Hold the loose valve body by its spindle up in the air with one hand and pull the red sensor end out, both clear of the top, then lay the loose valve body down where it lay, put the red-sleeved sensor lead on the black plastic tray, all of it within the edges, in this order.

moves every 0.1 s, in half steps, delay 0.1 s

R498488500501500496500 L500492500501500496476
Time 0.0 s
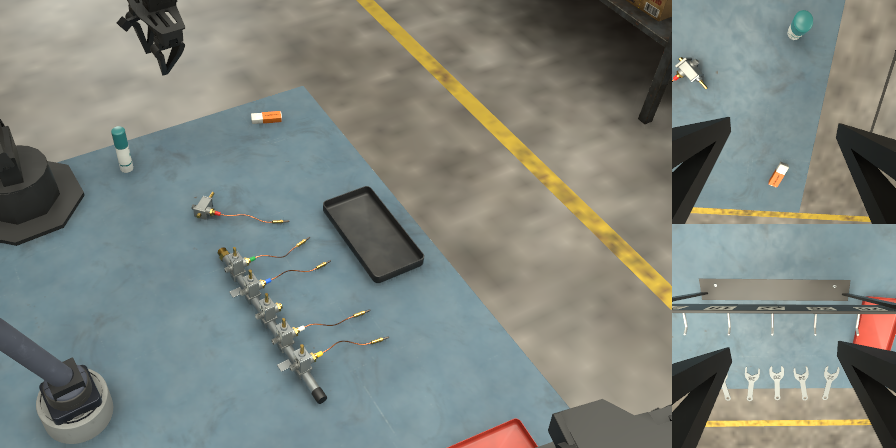C547 R572701331496600499448499585066 L428705535499600500448500585066

R486486517507500497500 L509506486498494500500
R466482544516498501500 L524530466493482505500
R442478579528498504500 L541556444488470510500
R421472607538496506500 L553576428482462515500
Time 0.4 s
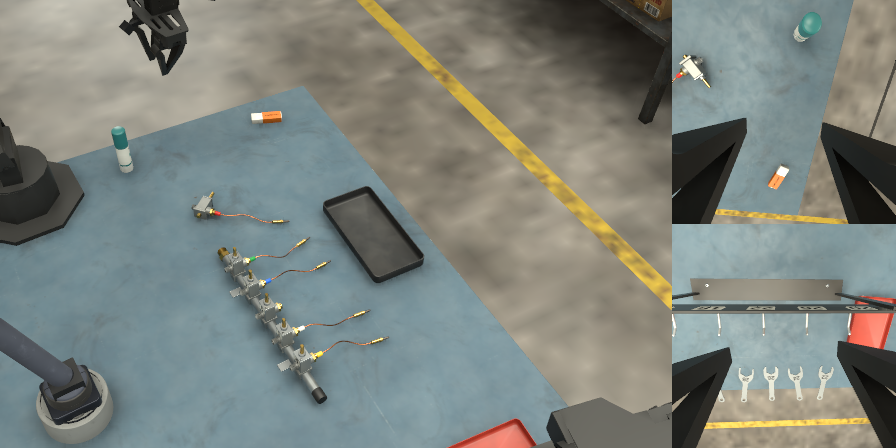C547 R571702334494600503448495585066 L430707533498600498443501582043

R409466625545496508500 L557584418480458514500
R404466637549494511500 L558586412480456514500
R401470640551494511500 L556590412480454514500
R401476640551494511500 L553596416480454514500
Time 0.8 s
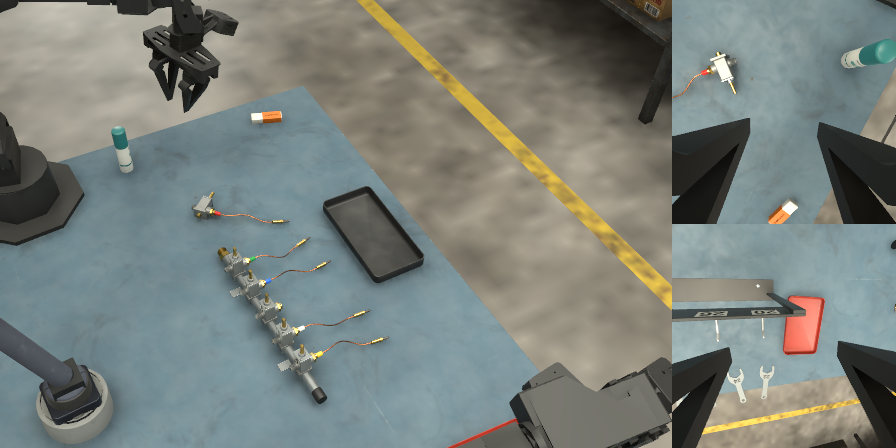C547 R559701353486596524448473581066 L438720521492599487425503566042

R406480637551494511500 L547604424480454514500
R411486632548494513500 L541610435480454514500
R421498624544496514500 L529610451481456512500
R431514616540496515500 L519604469483460511500
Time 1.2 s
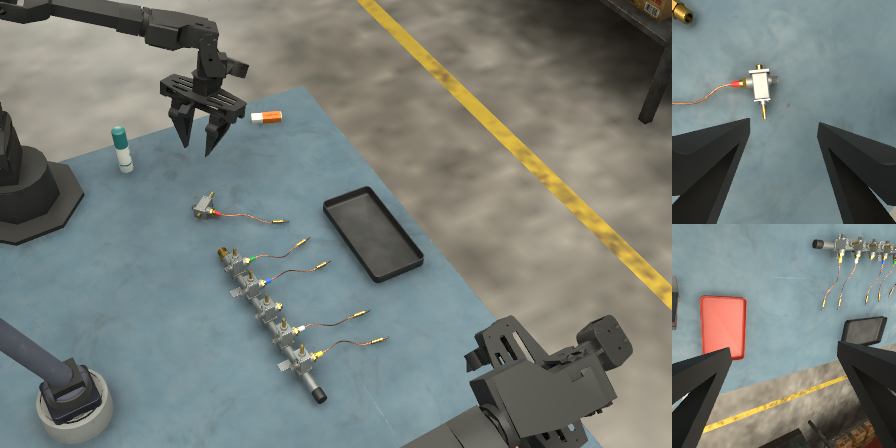C547 R546701374476586545450449570066 L445736510489596475410502545042

R445520601534498514500 L510590484486468509500
R455518584528498510500 L503574495
R468514561519498508500 L502552500495488503500
hold
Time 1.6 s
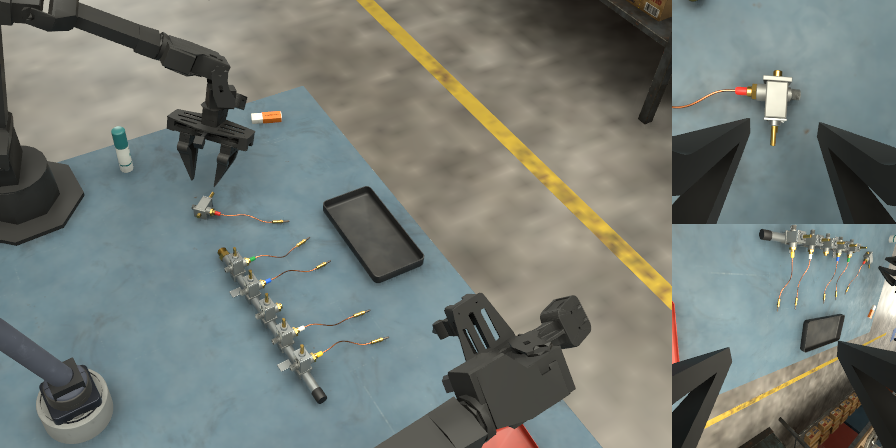C547 R537704389470575559453435560066 L447750507489594466405500530042

R489502520 L502512500
R496500509504500501500
hold
L500500500498498498484
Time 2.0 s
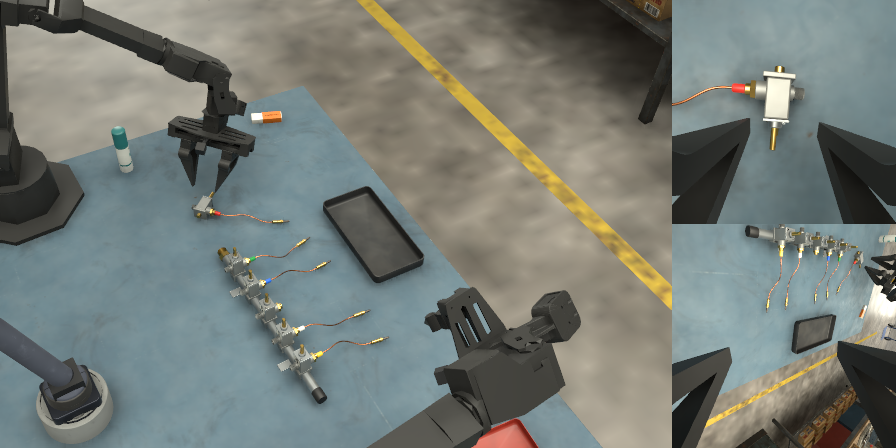C547 R536705392469573560454433558066 L447752507489593466404499529042

R497498503 L505506503499500496500
L510518508502500492500
L513528513502502490500
L512538513502502490500
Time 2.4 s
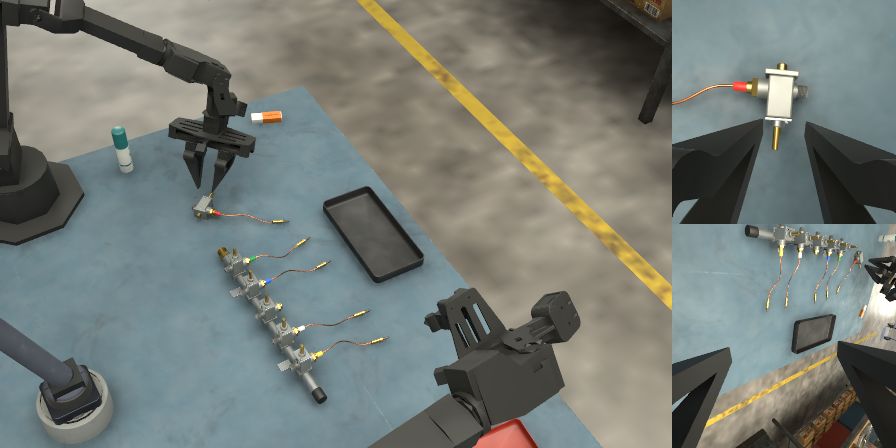C547 R536705392469573561454433558066 L447754508491594466404501529026

L508538510
L505534505
L503524503
hold
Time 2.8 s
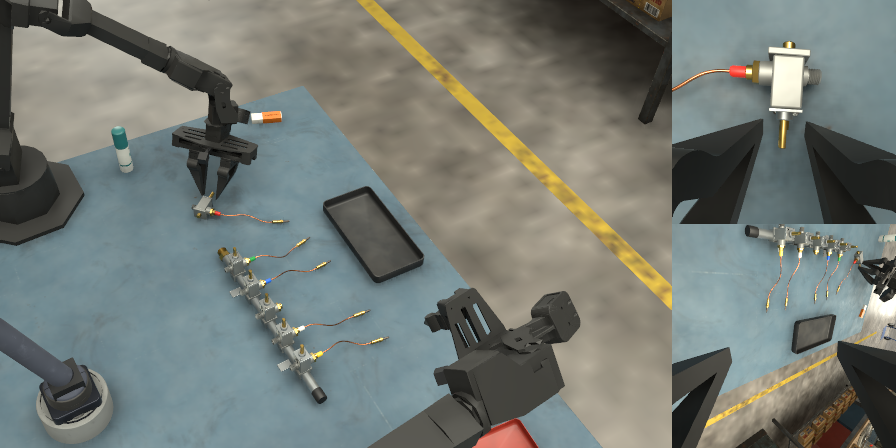C547 R536705392469573561454433558066 L448759509493594467405504530026

L502506502
hold
hold
L502500502498498498500
L503500505
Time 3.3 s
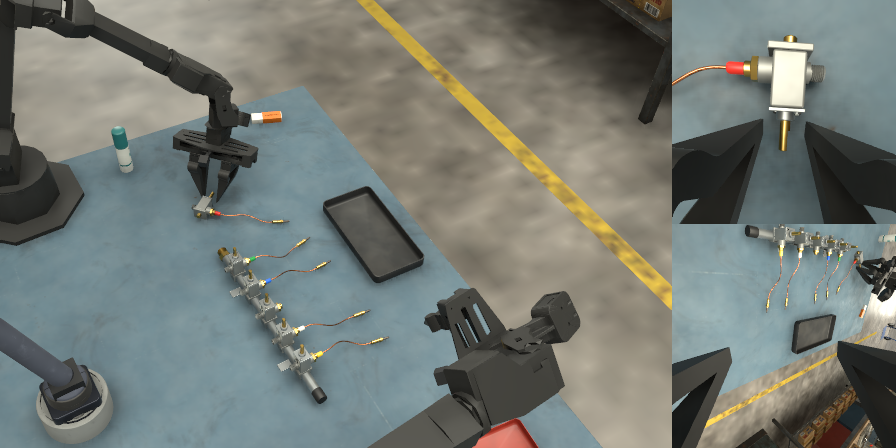C547 R536705392469573561454433558066 L449761509493594467405504530026

L503500505499498496500
hold
hold
hold
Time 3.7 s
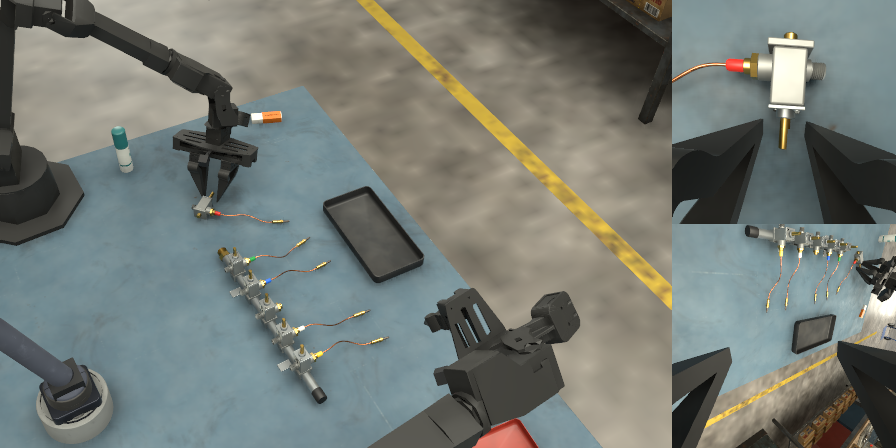C547 R536705392469573561454433558066 L449761509494594466405505530026

L503496503498500498494
L502494502496500499500
L502494502494498499500
hold
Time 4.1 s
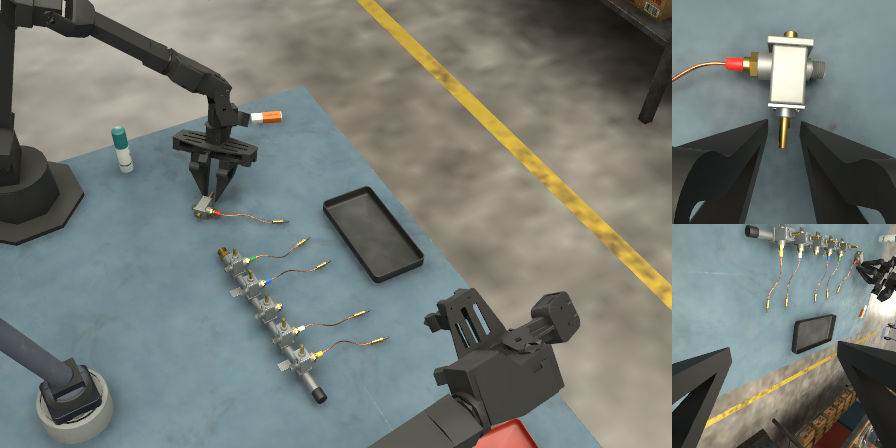C547 R536705392469573561454433558066 L449761509495594466405506530020

hold
hold
L502496500498500500480
hold
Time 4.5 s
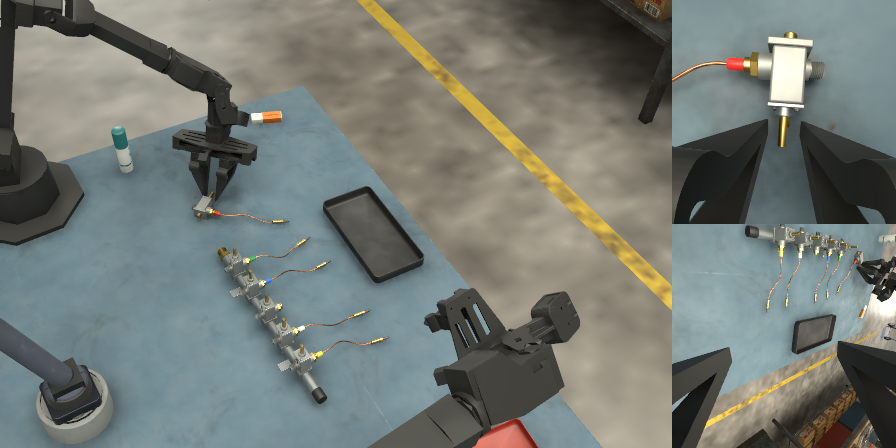C547 R536706392469573561454433558066 L449761510495593464404506529016

hold
hold
R496496507504500501474 L504490501500500498500
R486500528510500502500 L511460505503500495500
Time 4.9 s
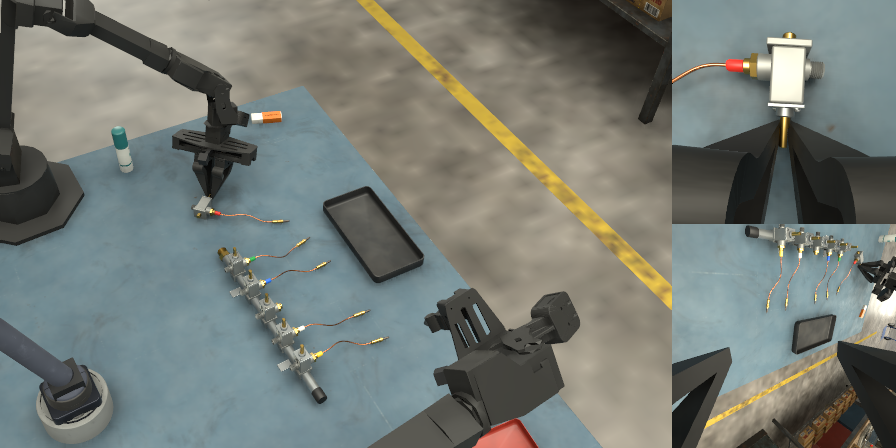C547 R536706392469573561454433558066 L448761509495593464404506529005

R474506552517498506500 L521424507506500489500
R459516583526498510500 L525386506505496487500
R448524605532496513500 L527354498502490482500
R439528620536498514500 L529340480496480483500
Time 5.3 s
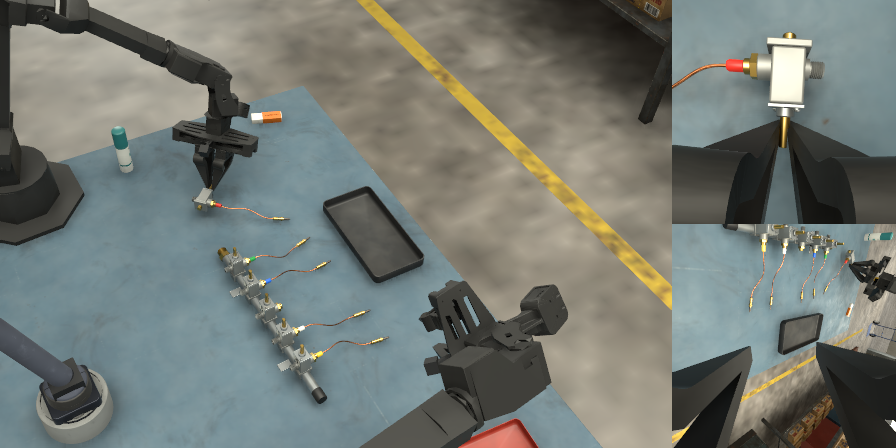C547 R532707399466567567456426551040 L449754510495594465404506528005

R435528627537498516500 L535340461492470482500
R435526629539498517500 L553354436488462479500
R434524631539498517500 L570376415487460477500
R437520625540498515500 L584416398484458480500
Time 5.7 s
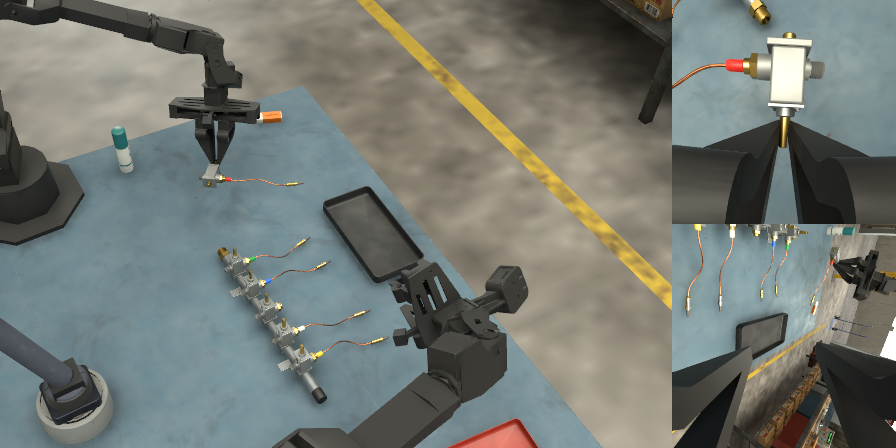C547 R523711418460549577461415534040 L455735505506592461401511510005

R441516618536498514500 L594450388483458482500
R449512601532498513500 L600466381483458482500
R458504589528500510500 L602476379485458484500
R466500572521500507500 L603476377485458484500
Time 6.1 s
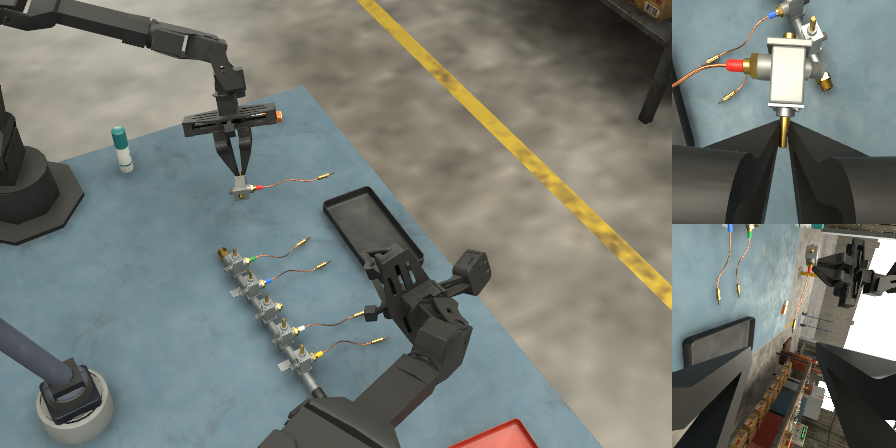C547 R514715435456532584467407518040 L468729488522588458403517486005

R473498558 L600474379485460482500
R483494539 L600472381485460482500
L595472384485462482500
L587474394487466483500
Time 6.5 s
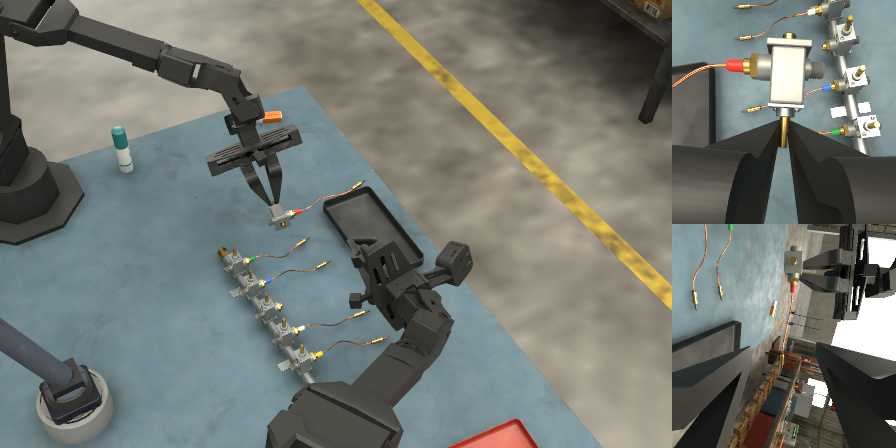C547 R510718442455526585469406513040 L482727471537583458410521462005

L576474406487470485500
L564476424491478486500
L553478438
L538480459498494491500
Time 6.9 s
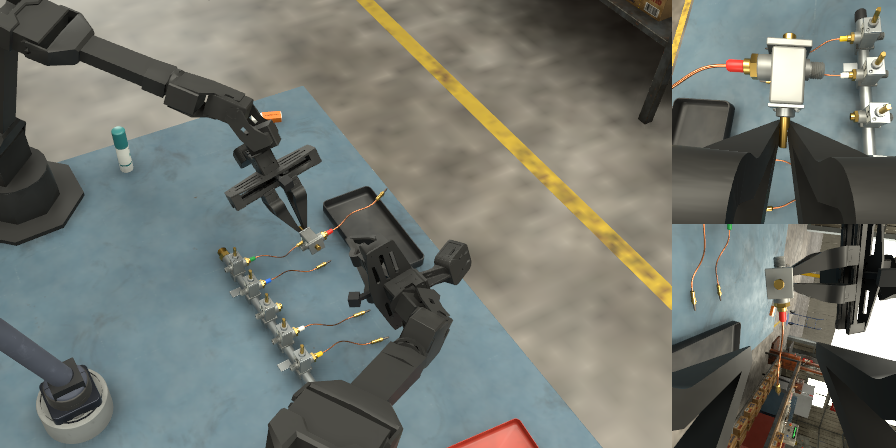C547 R510718443455526585470406513040 L493726457547579461419522446005

L524480475
hold
hold
hold
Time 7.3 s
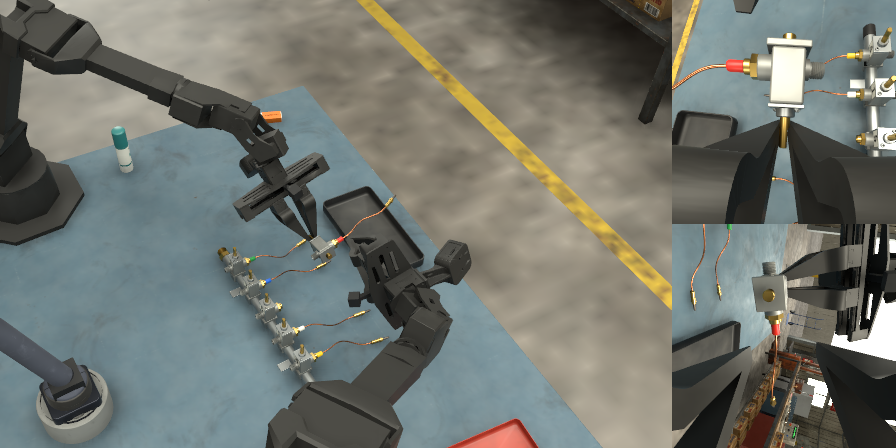C547 R510718443455526585470406513040 L496726454549578462420523445005

hold
R495494521505500497486 L505480495497500495500
R490502537
R483508548
R478508553505500497500
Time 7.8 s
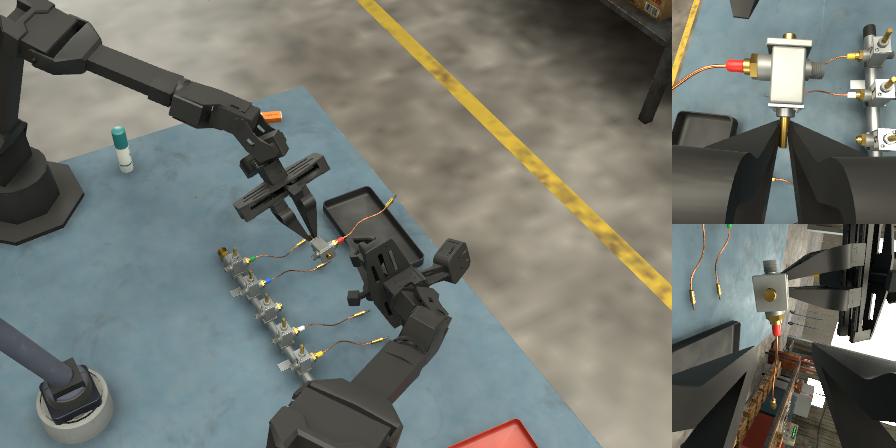C547 R509719444455526585469406512030 L496726454549578462420523445005

R479502551
R480498545
R486492534
hold
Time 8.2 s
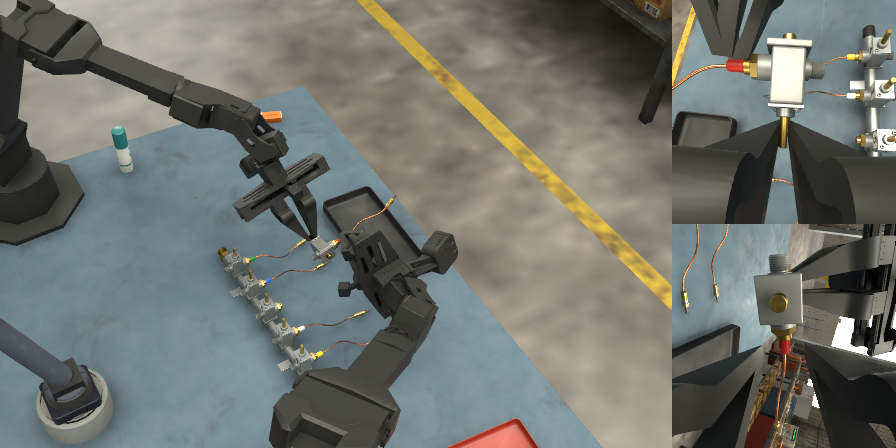C547 R506722451455526585468406512026 L496726454549578461420523445005

hold
hold
R503480505506498499500
R506478501506496499500
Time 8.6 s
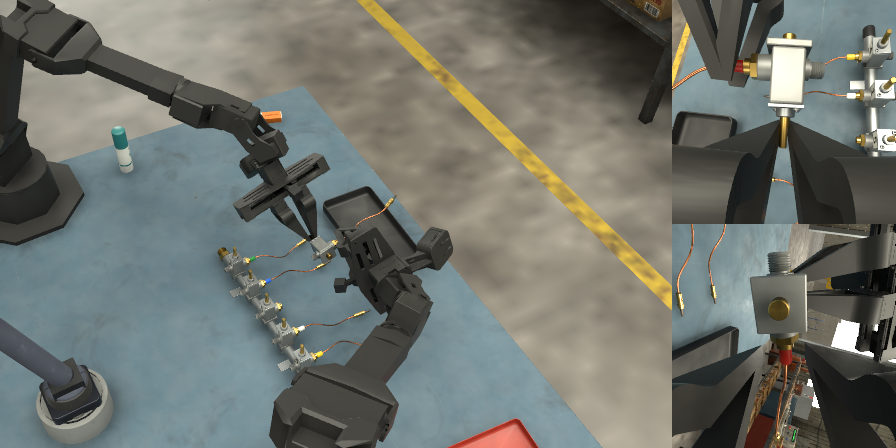C547 R505723453455526585468406512026 L496726454549578461420523445005

R506478499
hold
hold
hold
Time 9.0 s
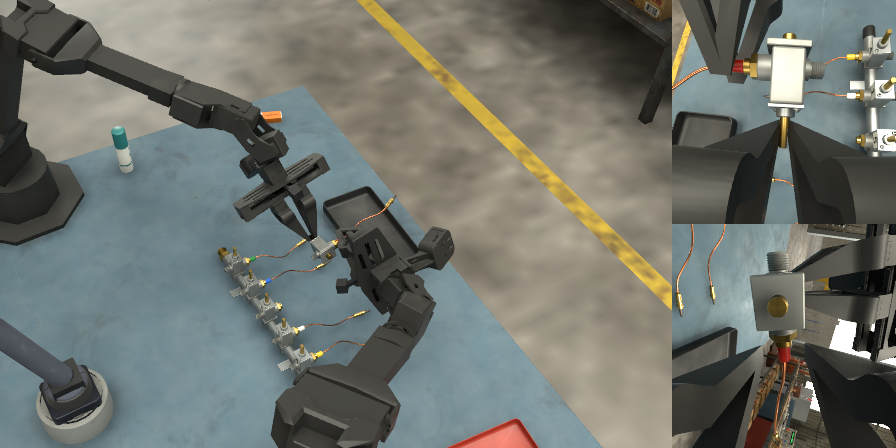C547 R505722452454526585468406511026 L496726454549578461420523445005

R503480505504500499494
R505480505504500499474
hold
hold
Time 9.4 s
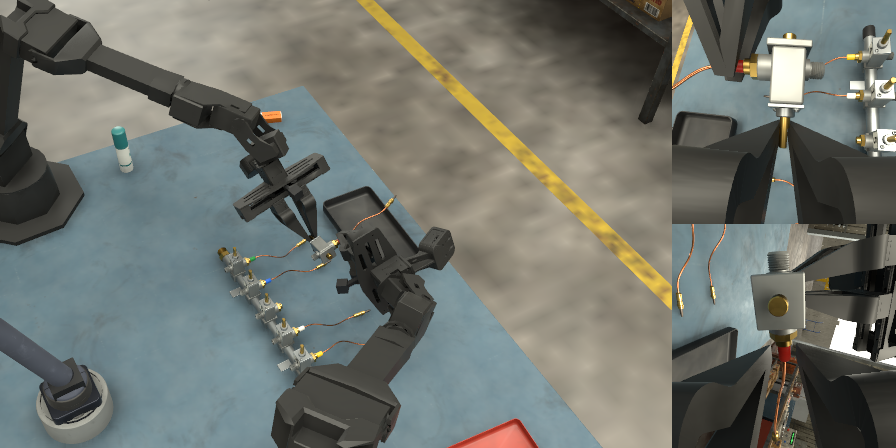C547 R505722452454526585468406511011 L496726454549578461420523445005

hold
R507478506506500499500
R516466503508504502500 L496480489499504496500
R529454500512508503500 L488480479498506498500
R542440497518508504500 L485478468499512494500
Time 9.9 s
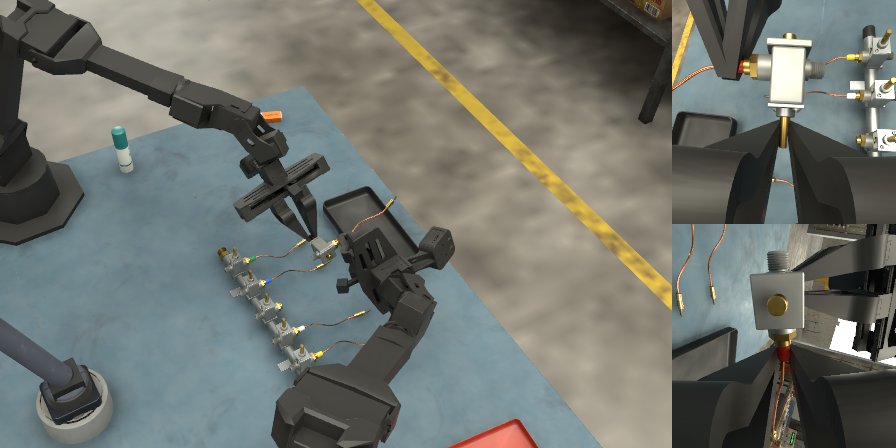C547 R505722452454526585468406511006 L496726454549578461420523445005

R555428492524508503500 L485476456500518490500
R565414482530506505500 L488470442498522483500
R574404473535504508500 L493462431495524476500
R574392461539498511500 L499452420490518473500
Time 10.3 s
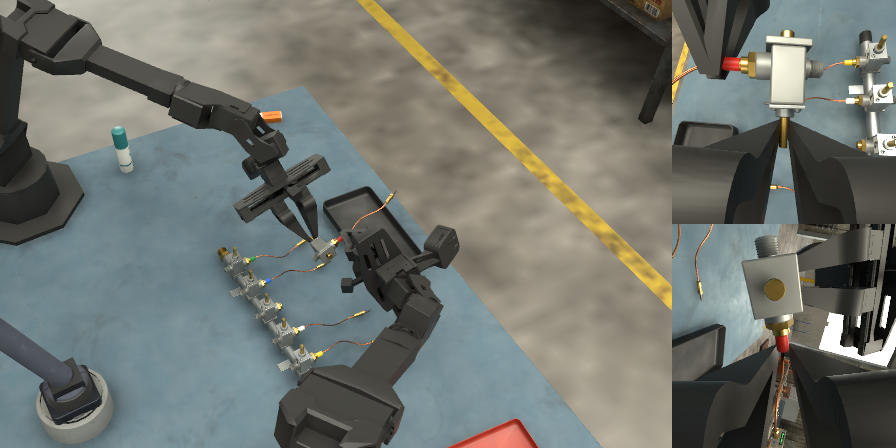C547 R509718451453518586470405504007 L496725450550576459418526450005

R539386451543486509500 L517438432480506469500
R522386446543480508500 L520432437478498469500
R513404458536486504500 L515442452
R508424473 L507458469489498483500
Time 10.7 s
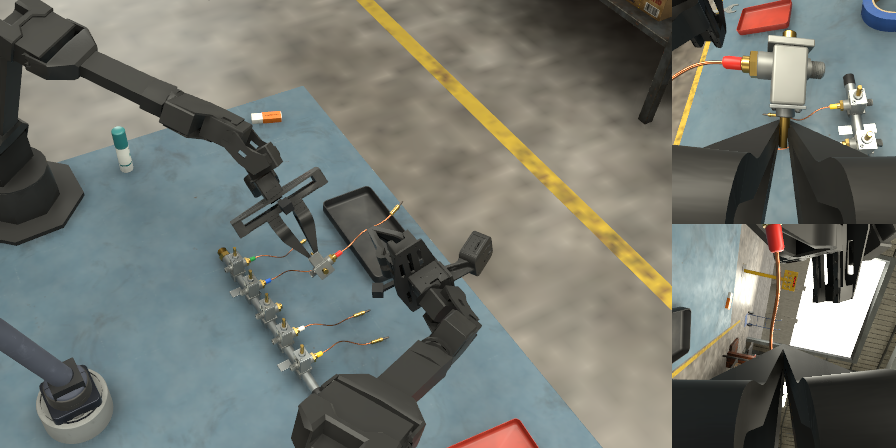C547 R516708445447500585478403486000 L497720440557566451419534451005

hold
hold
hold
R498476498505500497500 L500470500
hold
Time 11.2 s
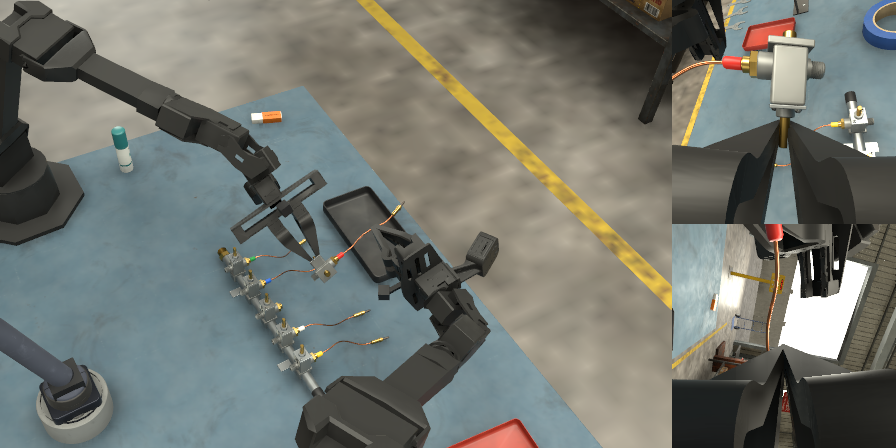C547 R517706443445496584479404482000 L498718437560562449421535450005

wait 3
R487466505497504493500 L485464530501500504500
R473460512490506490540 L472456561507502514500
R456458525478508487500 L463452592511502523500
R446452533473508484500 L460442608513502525500
R445458537469510483500 L459446612514502528500
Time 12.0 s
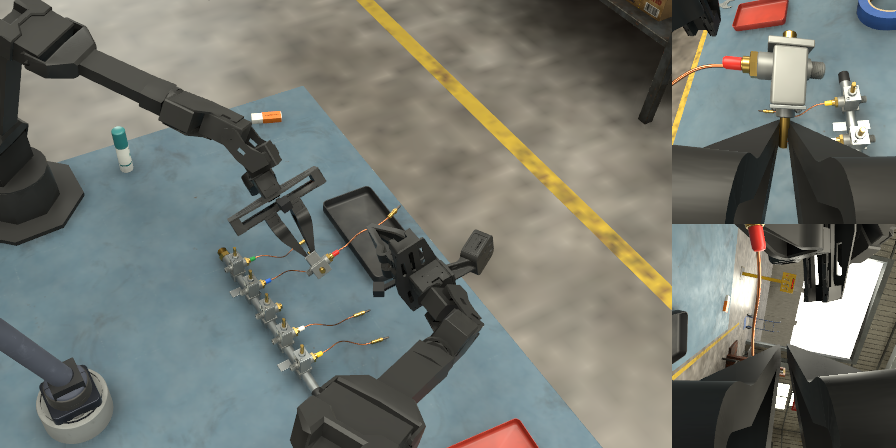C547 R514708445447504585478403491008 L495721443552570452417529453005

R446464539467510482500 L459456610514502530500
R450482540465510484500 L461476602513502532500
R452498541462510486500 L466494591513502532500
R449504544462510486500 L471494574511502525500
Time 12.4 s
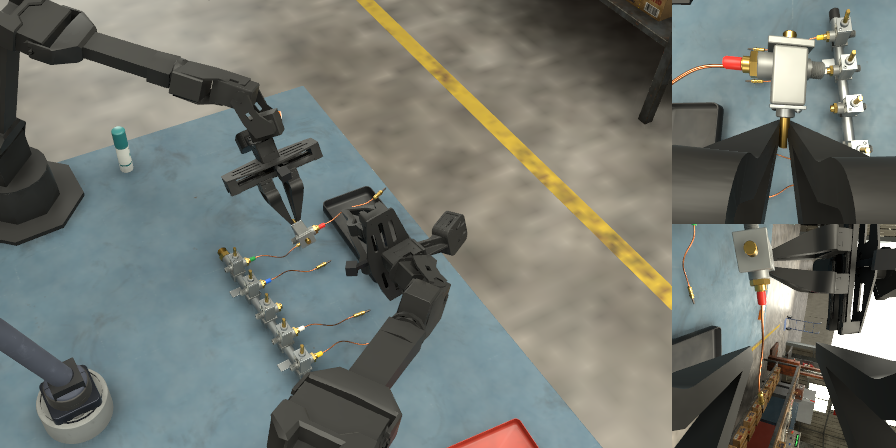C547 R507712451452528583474405517040 L488722460534584458411514456005

R447508546460510485500 L479494557508502518500
R450510542462508486500 L490492537
R455510535468506489500 L498490520503500505500
R470500524480502489500
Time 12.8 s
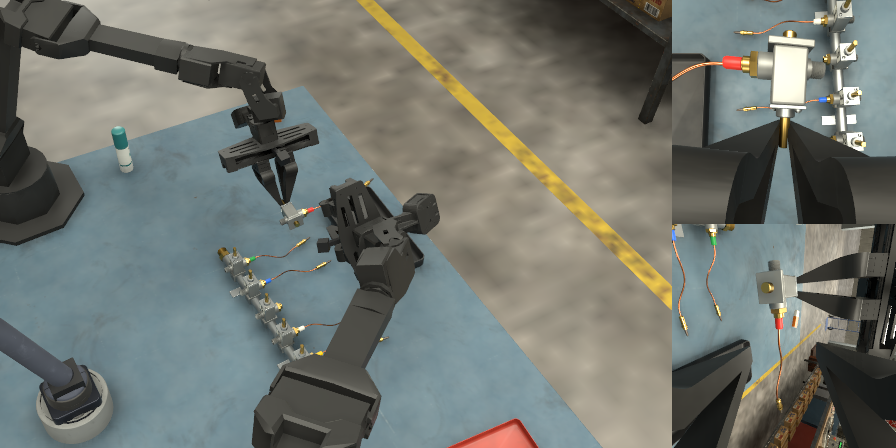C547 R499716457458550576471413541040 L484724470522590462410505458005

hold
hold
hold
R498490518504498499486
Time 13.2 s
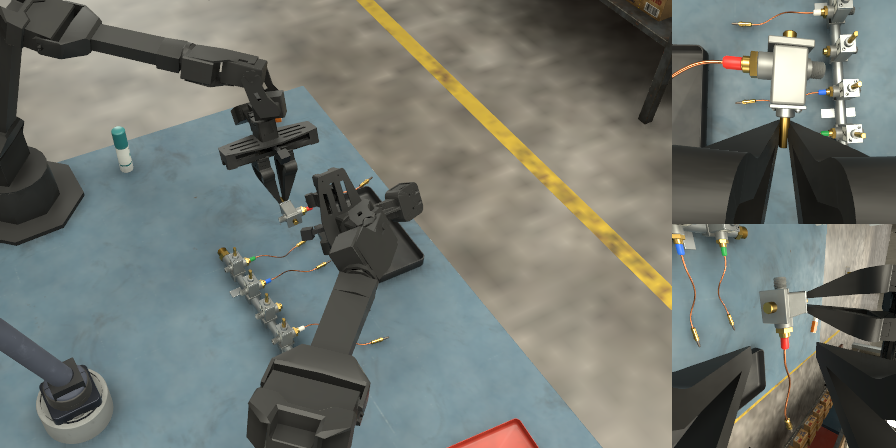C547 R495718459461559571468419550040 L483724471521591463409504458005

R499496531505498497500
R497504540
R492506545507498497500
R489504543507500497500
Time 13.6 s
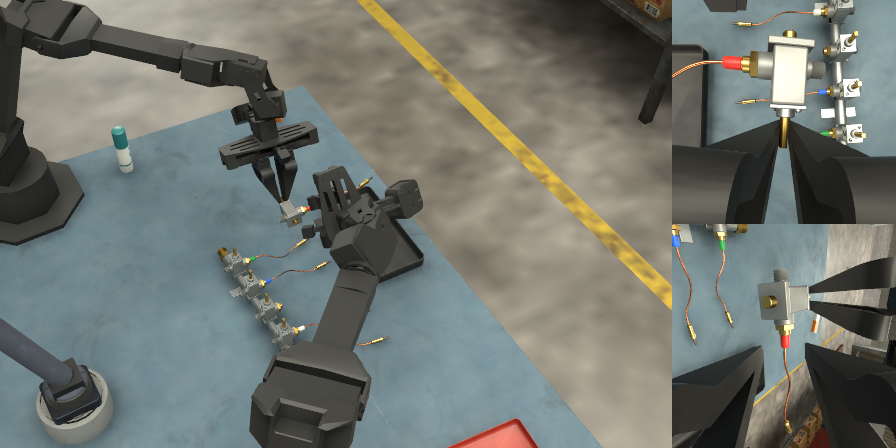C547 R496720462462559571467420550026 L483724471521591463409504458005

R488498536
R490490526
hold
hold
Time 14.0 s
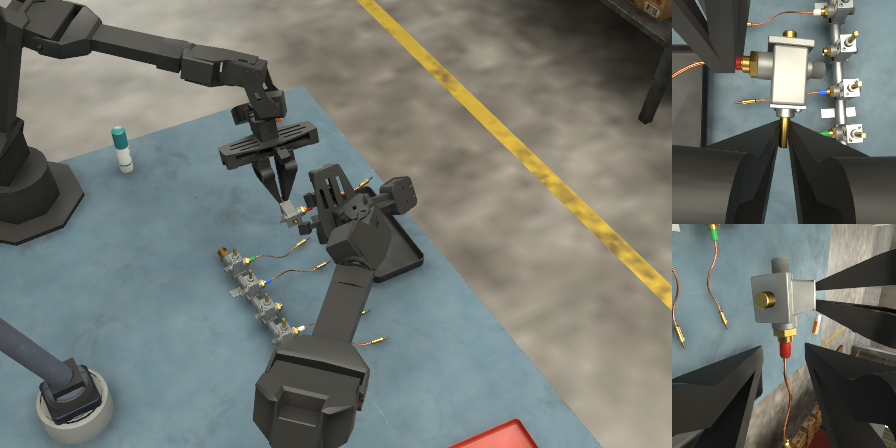C547 R494723467462559571467420549026 L483724471521591463409504458005

hold
R500480510506500499494
R500480510506500499474
hold
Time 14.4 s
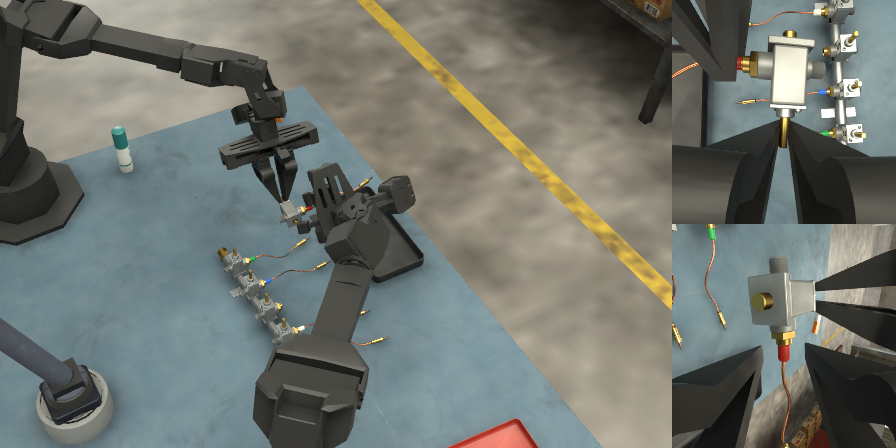C547 R494723467462559571467420549024 L483724471521591463409504458005

hold
hold
R503476507 L504484501
R515468505509504498500 L497480497498502498500
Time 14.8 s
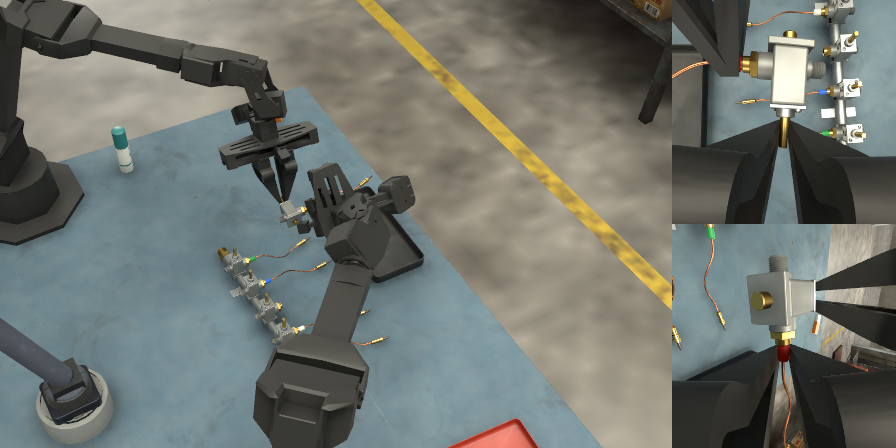C547 R494723467462559571467420549006 L483724471521591463409504458005

R530458505511506496500 L491476494498506498500
R550448507515508495500 L490474492497512493500
R568440507520508494500 L492470490494518489500
R582430508526508495500 L498464489487522483500
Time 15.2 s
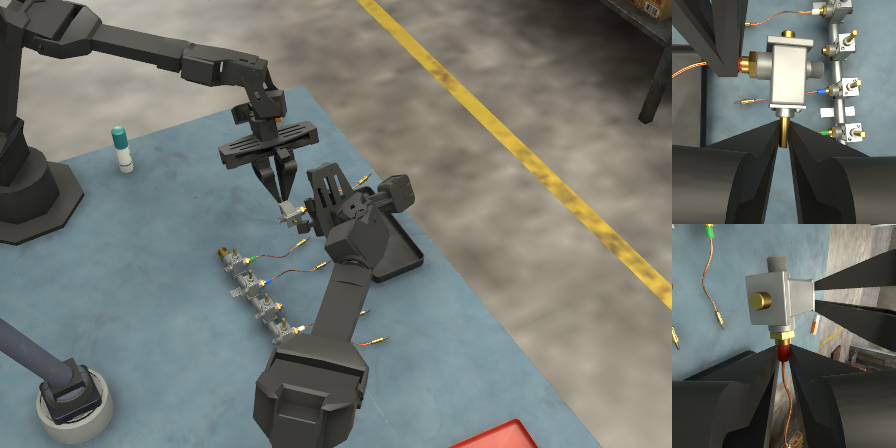C547 R494723468462558571466419548006 L483724471520591463409504459005

R593420506531510501500 L503458486482524480500
R597408505535510508500 L508448483474518480500
R600398502536510514500 L507440477467514481500
R597392495536508520500 L506432471461508481500
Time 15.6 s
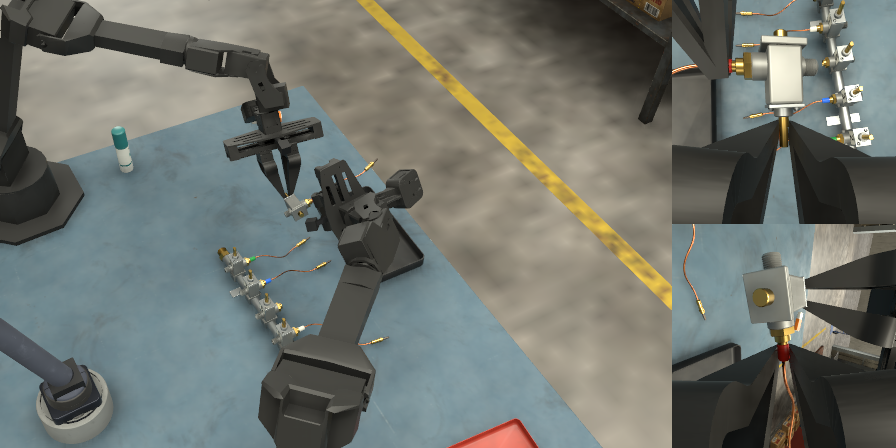C547 R496718469458550576466414538006 L486721471524585453407507464006

R594388490536508524500 L506426464459506483500
R593384488537508529500 L505420458456504484500
R585388486533508526500 L501420457460504485500
R532424493520502511500 L498446479481502492500
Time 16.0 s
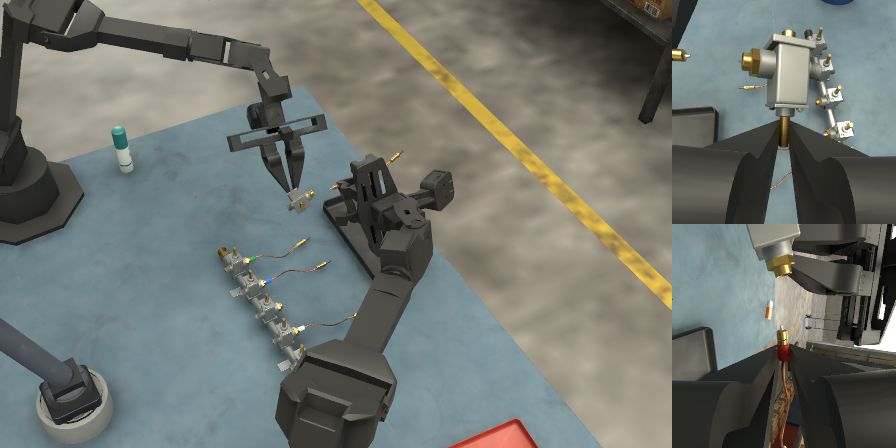C547 R507709468454533582479406526006 L488714467528571436407505465005

R498466502504502493500 L487482501507502497500
R486496507493506478500 L478506516526506502500
R479510512486508470500 L473518519536506502500
R477512509484508470500 L470518514540508503500
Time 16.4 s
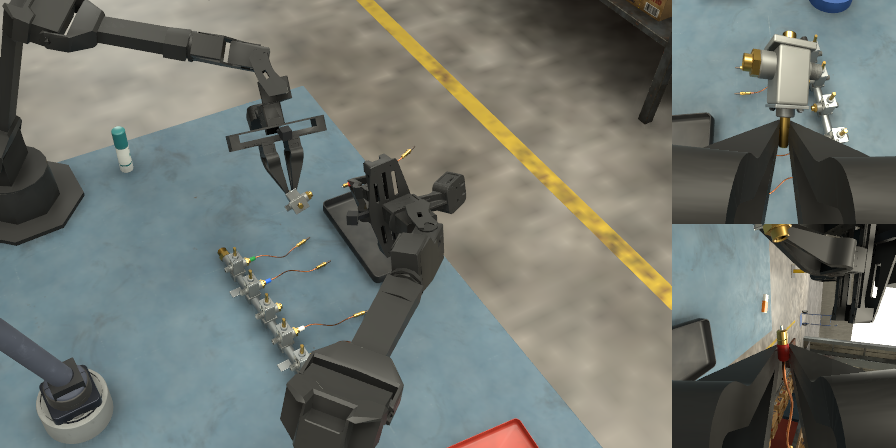C547 R509710468456535583479406528006 L487716467526573437406504466005

R474512505482508471500 L467516509542506505500
R472512498481504475500 L459510499539504509500
R467508493480502479500 L457504492534500512500
R473494494487500485500 L465492490525500508500
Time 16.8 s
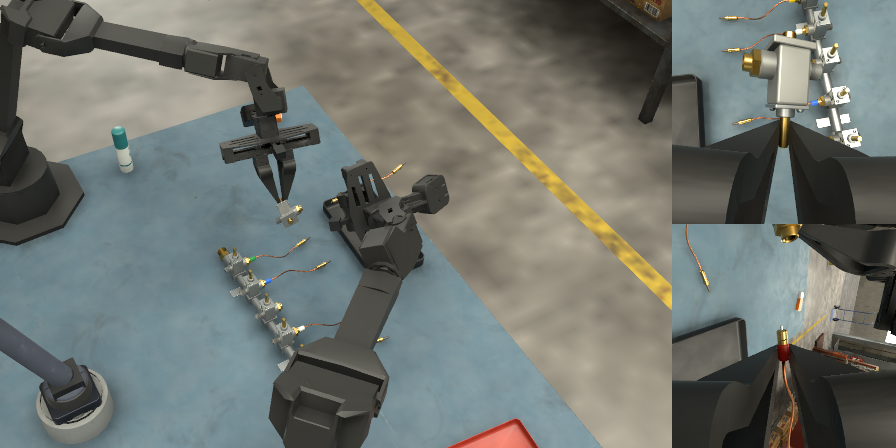C547 R505719468464552577468415542006 L483723469519587455405505469005

R482478496
hold
hold
L497466497
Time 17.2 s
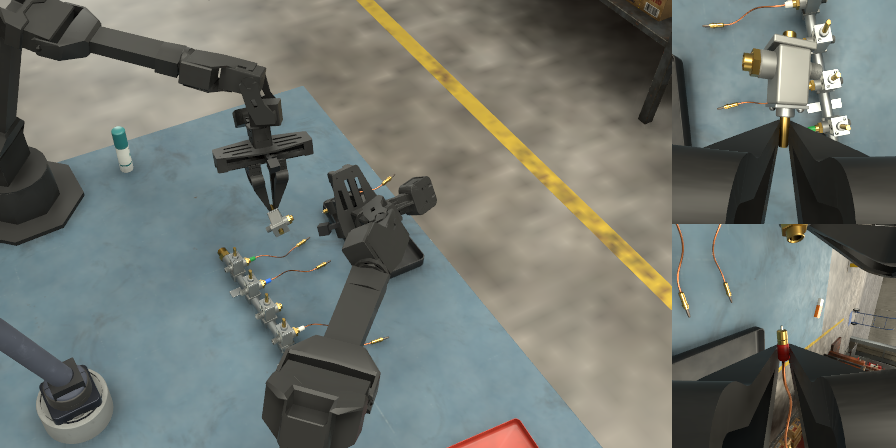C547 R503723467466559573465420548006 L479726468514592463405503469005

hold
R505468503506496491500 L487462512497506493500
R519486506504488482500 L470456532497514495500
R527496506502480472500 L449456563496524501500
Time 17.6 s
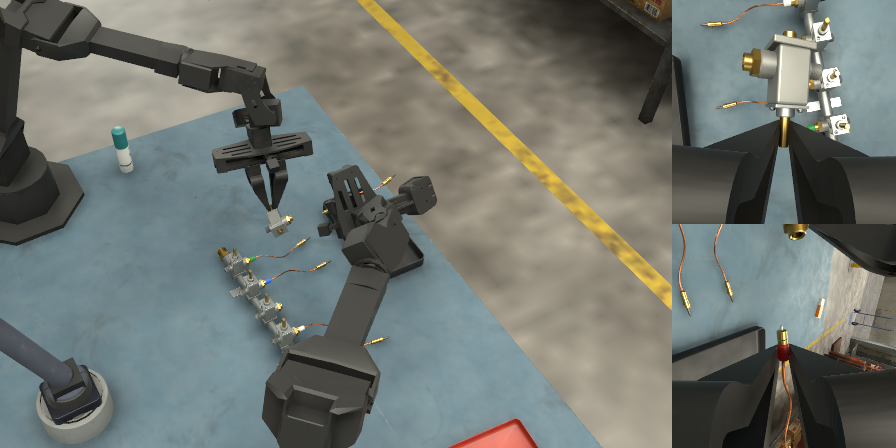C547 R503723467466560573463420548006 L479726468513592463404502471005

R533504507498474463500 L433460592497532505500
R536504506497470458500 L419470609498538510500
R532500505497468456500 L411480617499540512500
R532498503497468456500 L408488619499542514500
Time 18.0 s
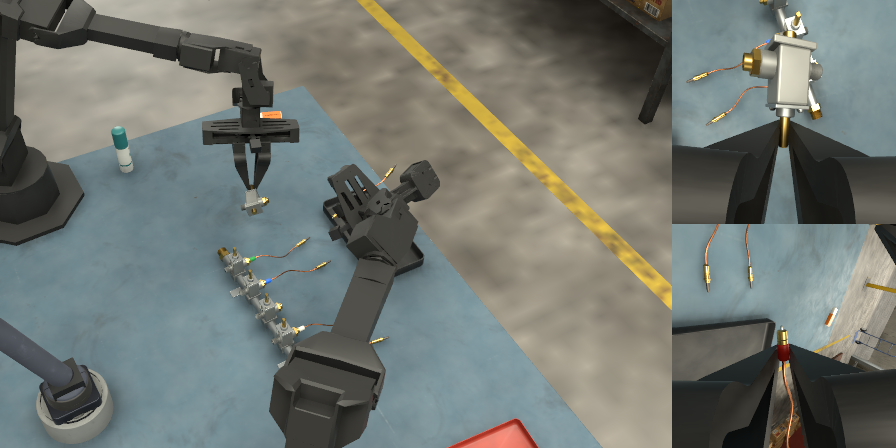C547 R507726468468567567443430543006 L469726482499592461401495489005

R530498505497468456500 L407498617499542516500
R529496506497468456500 L410518611498542518500
R527496506499468457500 L416544602497542522500
R525496508499468457500 L432572585498538520500
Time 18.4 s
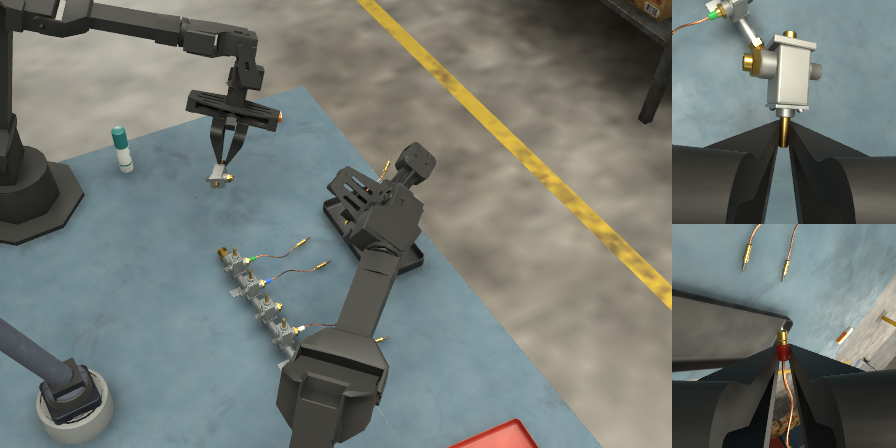C547 R511728468473576559422447533006 L455731499480590462402484513005

R523498507499468457500 L451598565498532518500
R523498507497468456500 L468608542499522514500
R523498505497468456500 L483604523
R524498503498468454500 L494588511
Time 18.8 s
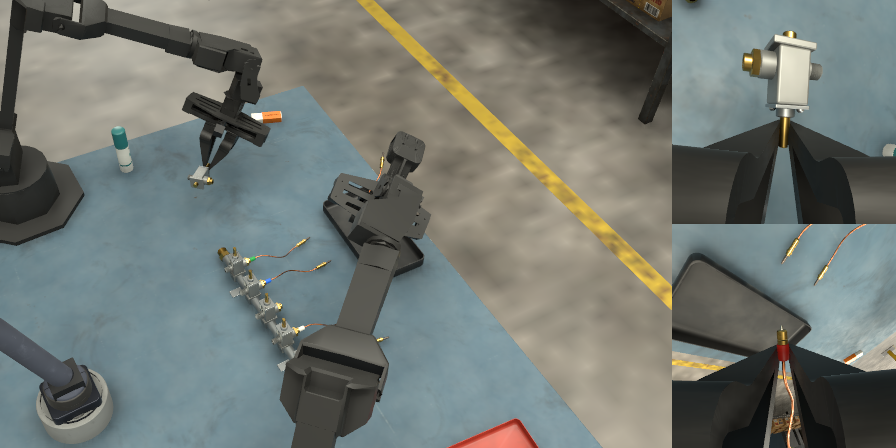C547 R515731468482583553408467520006 L448745509465587466408475530005

R522498501498468454500 L497572503500502500500
R522496503500468455500 L500556502
R521494507500468455500 L502542502
R521500507499468457500 L503532503
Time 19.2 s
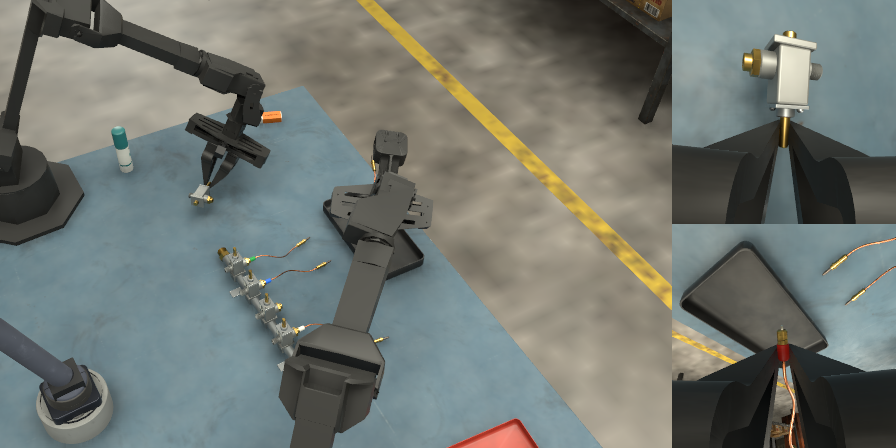C547 R519734468493587548401491503006 L447756509464587467409474531005

R519508506497468456500 L502524502
R519512506495468458500 L502516500
R518510510497470456500
R519504516499470457500
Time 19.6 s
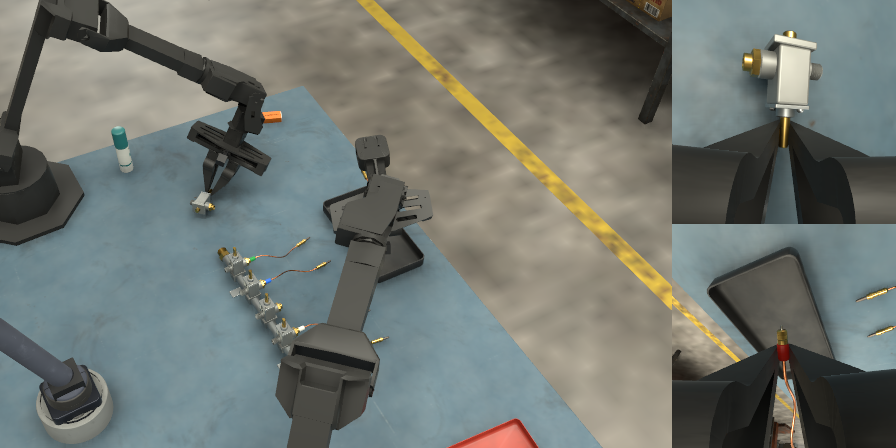C547 R523738467505590544402513486006 L447760510464587467409474531005

R519494525504468456500
R517500526502468455500
R513506523500468455500
R512492521500468455500
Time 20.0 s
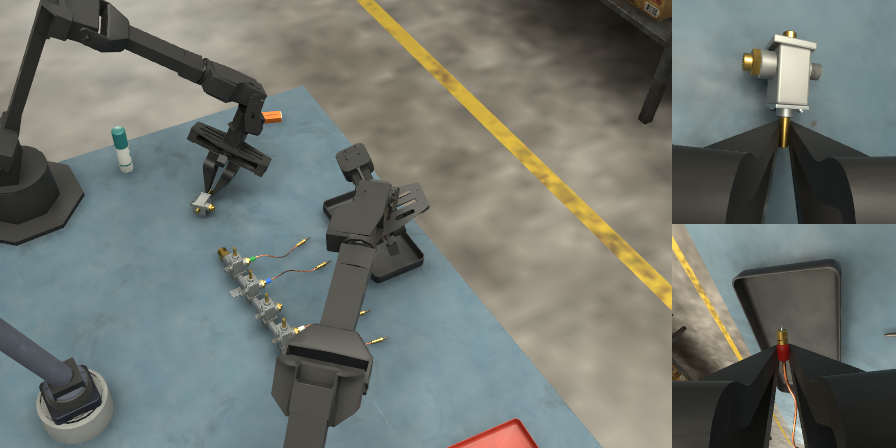C547 R526741469518588544411534469006 L447760510464587467409474531005

R510468519504468456500
R507482516502474462500
R504518511500480473500
R500526510500488484500
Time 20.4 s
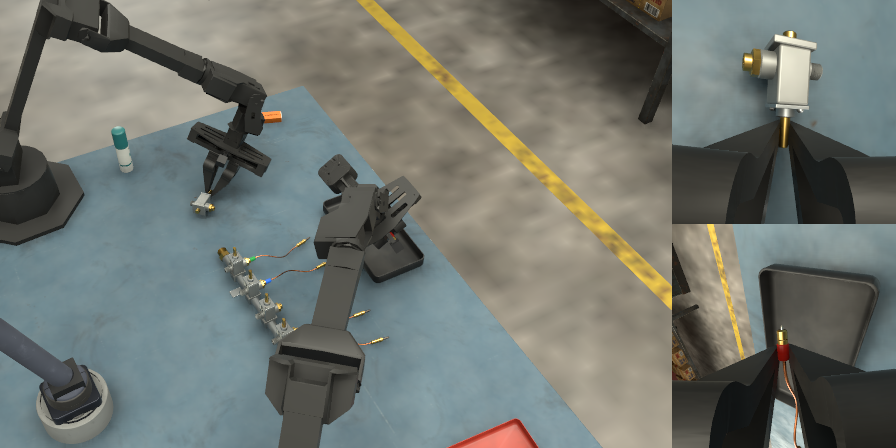C547 R528743472529584546426551455006 L447760510464587467409474531005

R499522506
hold
R497500503
hold
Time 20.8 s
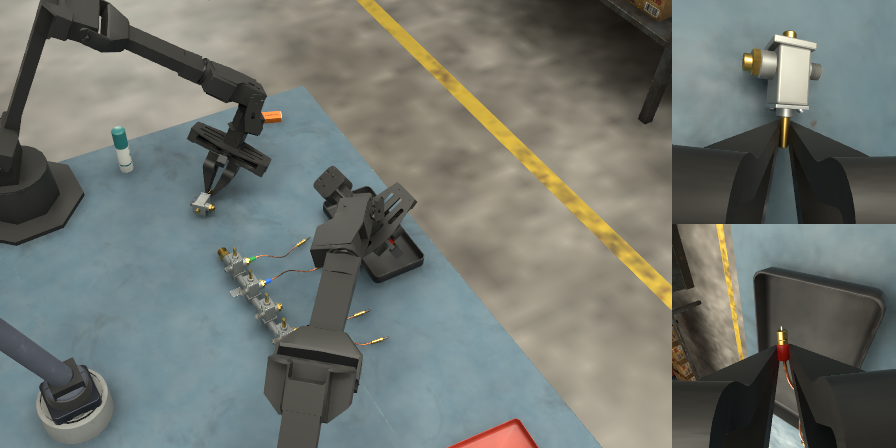C547 R528748472532583546430553452006 L447760510464587467409474531005

hold
L502498500500500498511
hold
hold
